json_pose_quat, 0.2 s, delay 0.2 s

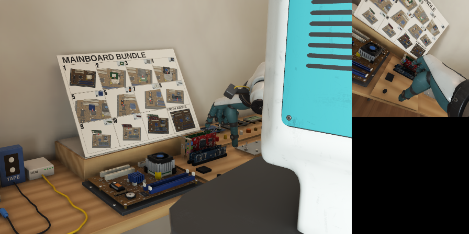R 460 -439 124, 21 -5 -98, 95 -22 22, 71, tips 15 -12 123, 15 105 124, 6 43 74, -10 41 66, -21 39 59. Base. Camera -104 389 432, 64 -73 -26, -75 -66 1
{"arm": {"position": [0.460, -0.439, 0.124], "rotation": [0.087, 0.779, 0.618, 0.068], "gripper": 0.071, "thumb": [0.015, -0.012, 0.123], "index": [0.015, 0.105, 0.124], "middle": [0.006, 0.043, 0.074], "ring": [-0.010, 0.041, 0.066], "little": [-0.021, 0.039, 0.059]}, "base": [0.000, 0.000, 0.000]}

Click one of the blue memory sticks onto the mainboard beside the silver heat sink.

{"arm": {"position": [0.479, -0.458, 0.113], "rotation": [0.088, 0.779, 0.618, 0.068], "gripper": 0.052, "thumb": [0.015, 0.003, 0.124], "index": [0.015, 0.091, 0.125], "ring": [-0.010, 0.041, 0.065]}}
